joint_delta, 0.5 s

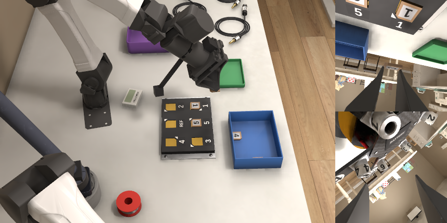R joints -53 -34 145 40 28 -23, 275 -350 123, 84 34 -42, -8 85 53, 75. L joints 24 -19 138 17 104 14, 363 202 87, 72 -4 -69, 6 100 0, 24. Camera 131 -604 877, 9 68 -73, 98 -18 -4

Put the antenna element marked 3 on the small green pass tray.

L274602451431377382495
